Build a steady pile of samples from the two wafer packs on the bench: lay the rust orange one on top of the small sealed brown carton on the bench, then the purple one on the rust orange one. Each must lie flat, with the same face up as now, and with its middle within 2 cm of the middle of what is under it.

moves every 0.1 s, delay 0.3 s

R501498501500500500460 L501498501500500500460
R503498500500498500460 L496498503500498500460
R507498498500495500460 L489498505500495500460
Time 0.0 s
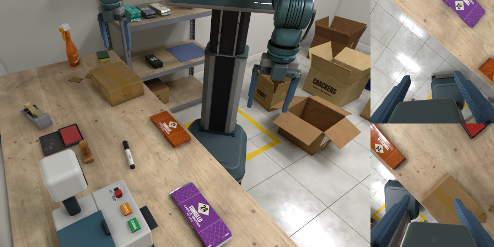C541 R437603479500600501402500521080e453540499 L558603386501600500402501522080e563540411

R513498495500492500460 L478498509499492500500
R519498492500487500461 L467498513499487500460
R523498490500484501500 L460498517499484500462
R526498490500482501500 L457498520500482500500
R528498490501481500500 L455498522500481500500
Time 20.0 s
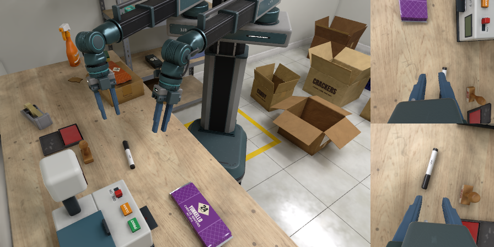C541 R439638418513597479417499444036e445577453 L484635396477593470422464449022e511577436

R537496463497500498500 L525494478497501503500
R538496463497501498500 L525494478497501503500
R540495463497501498500 L526494479497500502500
R541495465 L526494480497500502500
R542495466497500498500 L526493481497501502500
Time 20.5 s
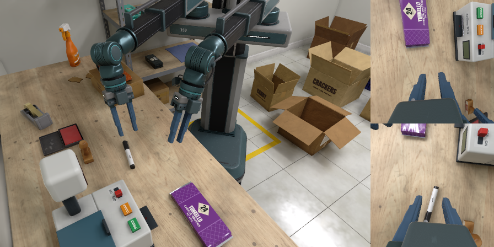C541 R458637396516595475417499445036e459577436 L497634383472590466423458452022e525577427

R543495466497501498500 L527493481497501503500
R544496468497501498500 L527494482497501503500
R544495469497500498500 L527494482497500502500
R543495472497500498500 L525493484497500502500
R540495475498501498500 L522493487497501502500
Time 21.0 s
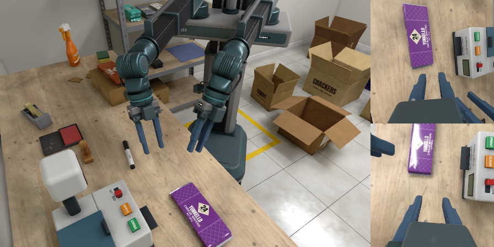C541 R481636376518594470416499446036e477577419 L511631372468586461424452456022e540577420

R531496482 L518494491
R520496489499500499500 L512496494498500501500
R509497496
R503497500499500500500
R500497501
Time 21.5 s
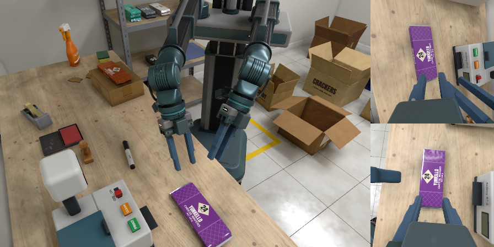C541 R502635362521592467415500447036e494577408 L524629364464583458426447459022e553577414

hold
L501498501
hold
R500499501 L500499501
R501505501e500507499 L500505501e499507499
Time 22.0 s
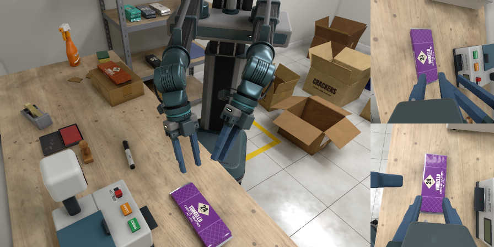C541 R505635360521592466415500447036e496577407 L525629363464583457426446459022e554577414

R500512501e500515499 L500513501e499515498
R500519501e500520498 L500520501e499520497
R500524501e501522496 L500525501e498522496
R501527501e502522494 L500527501e497522495
R500526501e501522496 L500525501e498522496
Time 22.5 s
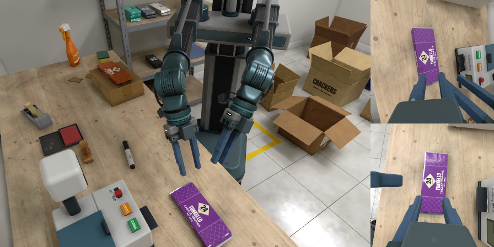C541 R505639360521592466415500447036e496580407 L525634363464583457426446459022e554580414

R500525501e500522498 L500524501e499522498
R500523501e499521499 L500523501e500521498
R501523501e500521499 L500523501e500521498
R500524501e500521498 L501523501e500521498
R500521501e499522500 L501520501e501522500
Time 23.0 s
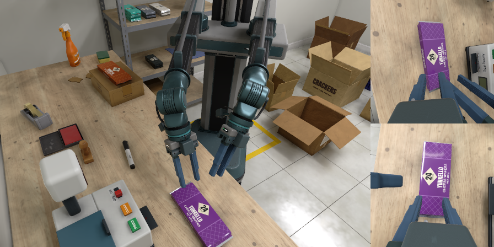C541 R505652360520592467415500447036e496593406 L525647363465584458425448459022e554593413

R500515501e498519502 L500515501e502519501
R500506501 L500506501
hold
hold
hold
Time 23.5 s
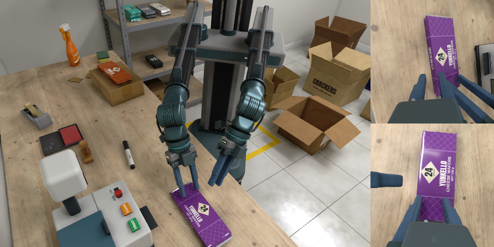C541 R505663360521592466415500447036e496605407 L525658363464583457426446459022e554605414

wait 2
R500499501 L500499501
L500500501
R500500501 L500500501
R500501501 L500501501
R500502501 L500502501
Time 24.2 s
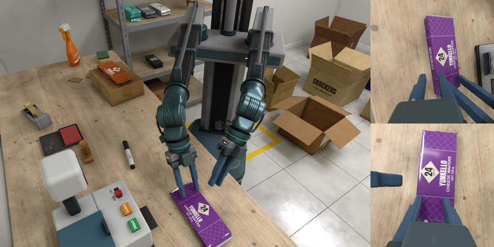C541 R505663360521592466415500447036e496605407 L525658363464583457426446459022e554605414

R500502501 L500502501
R501502501 L500502501
R501502501 L500502501
R500502501 L500502501
R500502501 L500502501
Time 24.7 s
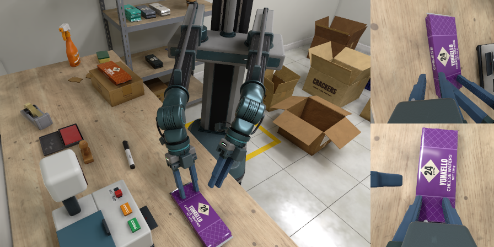C541 R505665360521592466415500447036e496607407 L525660363464583457426446459022e554607414

R500498501e500499499 L500497500e500499499
hold
hold
hold
hold
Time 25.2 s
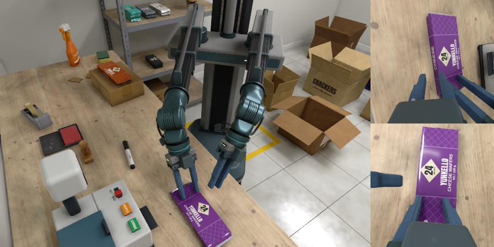C541 R505666360521591466415500447036e496609407 L525660363464582457426446459022e554609414

R501499501501500500500 L500498502
R500500502502500501500
R500500508
R499500517
R497499528
R495499538
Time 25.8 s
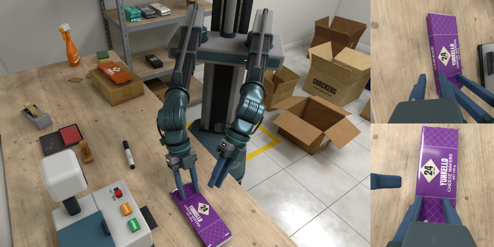C541 R505666360520592467415499447036e496608406 L525660363464582457426446459022e554608414

R494499545
R494500548
R494500549
R494500548
R495500546
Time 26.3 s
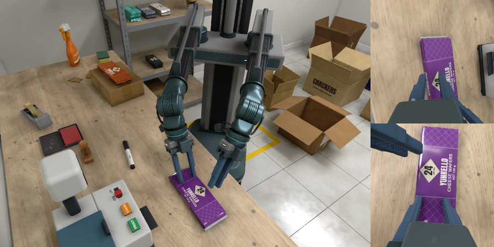C541 R503666378521592466415500447036e495608421 L525660363464583457426446459022e554608414

R495500542
R496500532
R497499522
R499494512496499497500
R498489507492500494500
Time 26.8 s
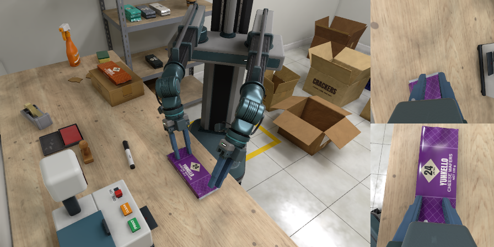C541 R500666401520592467415500447036e493608445 L525660363464582457426446459022e554608414

R490490516493500496500
R482494528497500498500 L501497502
R478496535499500499500
R479497533
R487498520499500500500
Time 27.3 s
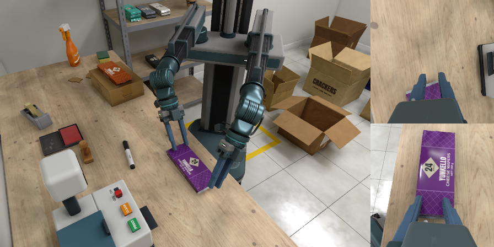C541 R496663409526588459415500447036e488608458 L525660363464583457426446459022e554608414

R496498507
hold
hold
hold
hold
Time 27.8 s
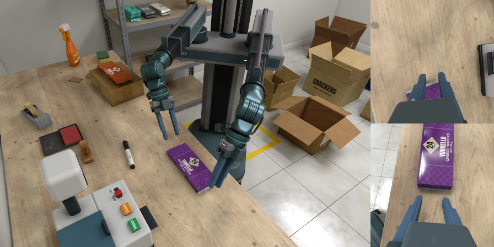C541 R489663420527587458415500447036e481608470 L525660363464582457426446459022e554608415

R501501500502500501486 L500501501502500498500
R501504500505500503500 L501505501504500496500
R501508500508500505500 L501509499507499493500
R501510500511500507500 L501512499510499491500
R501510499513500508500 L501513500512500489500
R502509499514500509500 L501512500512500488500
R502507500514500509500 L501510500513500487500
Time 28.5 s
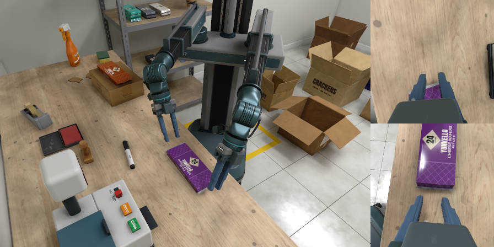C541 R489666420522592466415500447026e483608466 L525664363471588463423455455022e552608411

R501505500514500509500 L501508500513500488500
R501503499513500508500 L501505499512499489500
R501501499512500507500 L501502499511499489500
R501499500509499505500 L501500500508500492500
R501498500506500504500 L500499501505500495500
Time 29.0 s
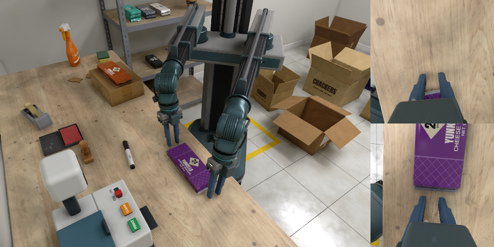C541 R490671419506599491415500447022e491608451 L526670362491599486416485447022e540608397

R502498499 L499498504
R504498497 L498498506501500499500
R506498494 L496497509
R507498490 L494498511
R506498491 L494498510
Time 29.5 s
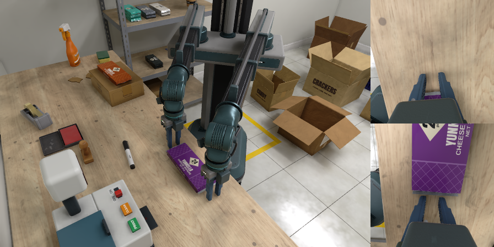C541 R491671418498600503415500447022e496608441 L526671363502600497416500446022e533608388

R504498494 L496498507
R505498494 L495498508
hold
L494498508
hold
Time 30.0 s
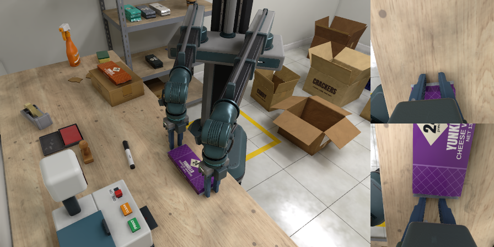C541 R492671415497600504415500447022e498608438 L525671365503600496416500446022e531608391

L494497508
R504494494e501496495 L494494508e497496503
R504488494e501490496 L494487508e497490503
R504480494e501483495 L494480508e497483503
R505474494e502479495 L494474508e497479503
R505469494e502478495 L494469508e497478504
R505470494e502478495 L495469508e497478504
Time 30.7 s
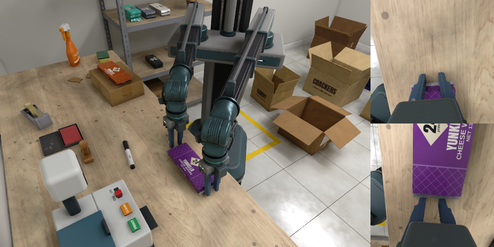C541 R492668415497600505416500446022e498606438 L525668365503600496416500446022e531606391

R504470494e501478495 L494469508e497478504
R504470494e501479496 L494469508e497479503
R504470494e501479496 L494470508e497479503
R505470494e502479496 L495469508e497479503
R505469494e502478496 L495469508e497478504
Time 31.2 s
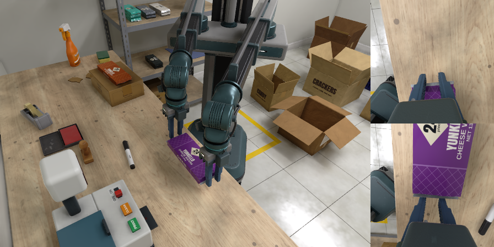C541 R492656415497600505415500447022e499594438 L525656365503600496416500446022e531594391

R505471494e502479496 L494470509e497479503
R504474494e501478496 L494474509e497478503
R504482494e501484496 L494481508e497484503
R505492494498500499500
hold
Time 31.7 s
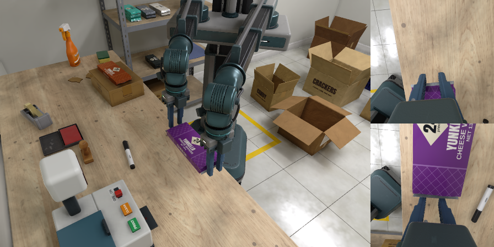C541 R492643415497600505416500447022e499581438 L525643365503600496416500446022e531581391

hold
hold
R497498498 L487497513
R488498503 L479498518
R476498510498499499500 L467497525
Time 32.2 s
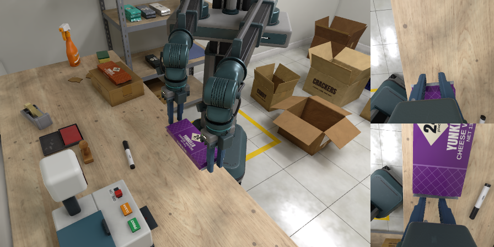C541 R492640415497600505416500446022e499577438 L525640365503600496416500446022e531577391

R467498516 L458497532
R461498521498499499500 L453497537501499501500
R459498524 L451498540
R460498525498499499500 L452498542502499501500
R461498527 L452498543
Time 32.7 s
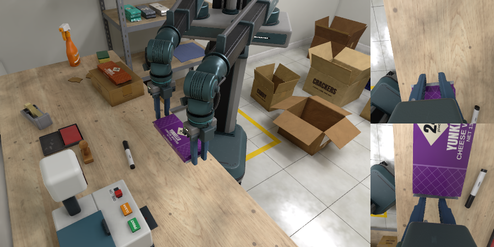C541 R479640423497600505416500445022e489577444 L512640373503600496416500445022e521577397

R462498528 L454498544
R464498529499499500500 L456498546501499502500
R465498530 L457498547
R466498531498499499500 L458498548502500501500
R468498532498499499500 L460498549502500501500
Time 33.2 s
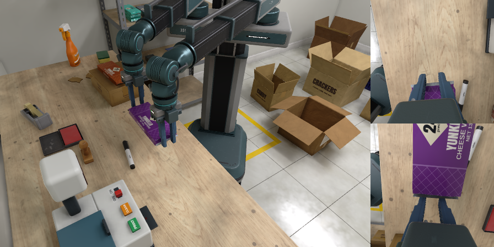C541 R455640440498600504417500444023e469577460 L489640391504600496418500443022e501577413

R470498533 L461498550502499501500
R472498533498499500500 L464498551
R473498534 L465498552502500502500
R475498535498499500500 L467498553502500502500
R476498535 L468498553502499501500
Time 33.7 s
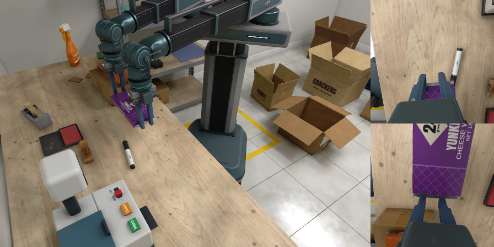C541 R435640461498600505418501442023e452577477 L469640412504600495419500441022e485577432

R478498536499499499500 L470498554
R480498537 L471498554
R482498537 L473498555502500502500
R483498537498499500500 L475498555
R485498537 L477498556502500502500
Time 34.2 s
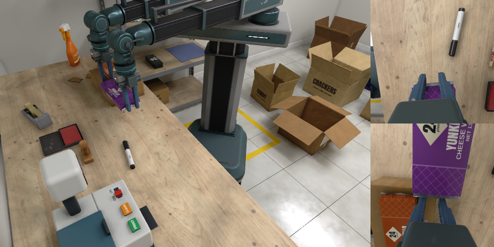C541 R419640483498600505420501440023e440577497 L455640435504600495420500440022e472577453

R486498537 L478498555
R488498538499500500500 L480498556503500501500
R490498538499499500500 L481498556
R492498538498499499500 L483498556502500502500
R493498538 L485498556502500502500
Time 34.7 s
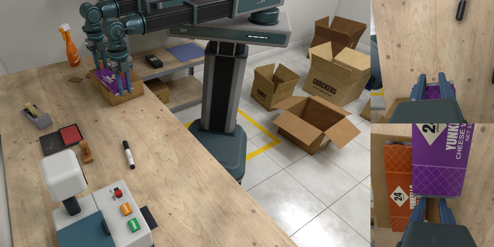C541 R408640507497600504421500439023e431577517 L444640459504600495421500438022e463577474

R495498536498500499500 L487498554502500501500
R498498531 L489498549502500501500
R500498522499500500500 L491498540
R503498512 L493498529
R505498503 L494499520
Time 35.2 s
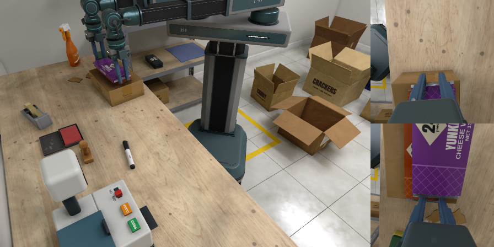C541 R401640530497600504422500437023e426577537 L438640483504600495423500436022e458577495

hold
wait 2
R506499493
hold
R506500493 L495500510
R506501493 L495501510
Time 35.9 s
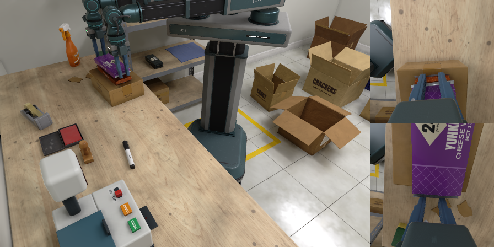C541 R400640537496600505423500437023e426577544 L437640490504600495423500436022e457577503

R506501494 L495501510
R506501494 L495502510
R506502493 L495502510
R506503493 L495503509
R506503493 L495503509
R506503493 L496503510
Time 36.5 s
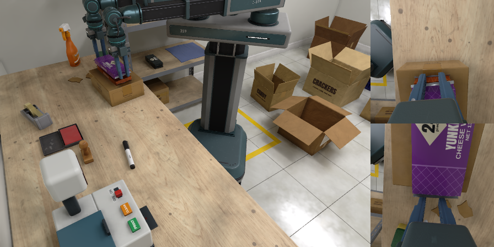C541 R400641537496600505423500437023e426579544 L437641490504600496423500436022e457579503

R506503493 L496503510
R506503494 L495503510
R506503494 L495503509
R501498500500500500500e500499500 L501498500500500500500e500499500
hold
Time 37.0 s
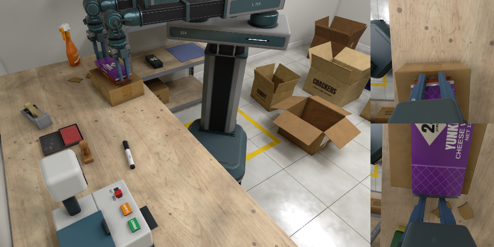C541 R400644537496600505423500437023e425581544 L437644490504600496423500436022e457581503

hold
hold
hold
L501498501
R499498503 L503498499
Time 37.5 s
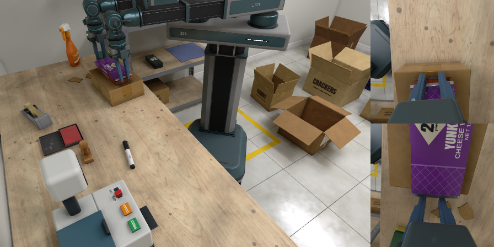C541 R399644537496600505423501436022e425581544 L437644490504600495423500436022e457581503

R495498508 L507498494
R495498509 L508498492
R498498505
L502498499
hold
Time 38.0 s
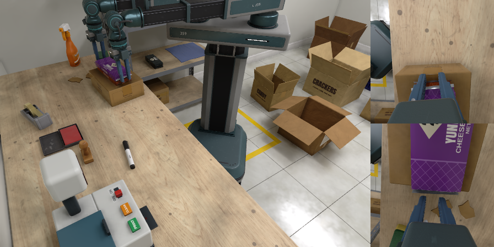C541 R398644539497600505423501437022e424581545 L439644488504600496423500436022e458581502

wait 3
R501493500e500495500 L501494501e499495500
R501486500e500488500 L501486501e499488500
R501478501e500481500 L501478501e499481500
R501472501e500478500 L501472500e499478500
R501470501e500478500 L501470500e499478501
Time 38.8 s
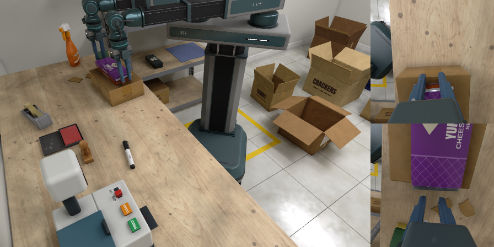C541 R397643539497600505423501437022e424581546 L439643487504600496423500436022e459581501

R501470500e500478500 L501470501e499478501
R501470500e500478500 L501470501e500478501
R501470501e500478500 L501471500e500478500
R502473501e500478501 L502473500e500478500
R502478501e500480501 L502478501e501480500
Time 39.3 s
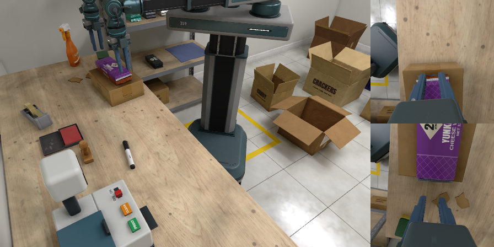C541 R397631539496600505423501437022e424569546 L439630487504600495423500436022e459569501

hold
hold
hold
R501498500
hold
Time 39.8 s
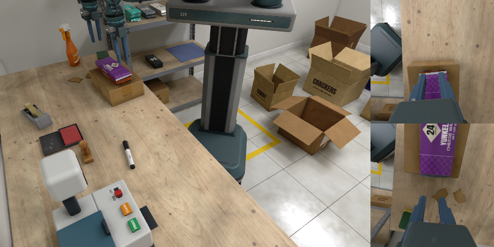C541 R398621540497600505423500437022e424558546 L439621488504600496423500436022e459558501

hold
R501498500 L501498500
hold
hold
hold
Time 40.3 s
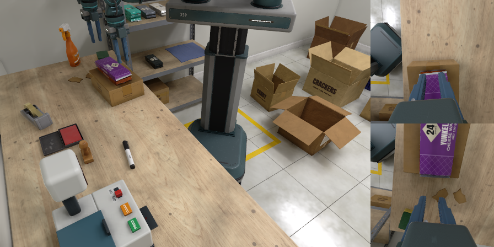C541 R398622540497600505423501437022e424559546 L439622487504600496423500436022e459559501

hold
hold
hold
hold
hold
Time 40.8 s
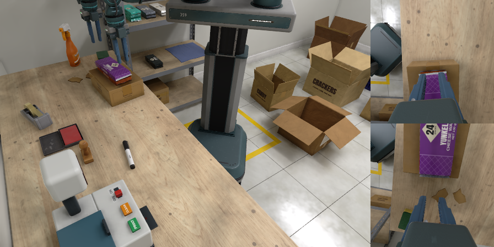C541 R398622539497600505423501437022e424559546 L439622487504600496423500436022e459559501

done
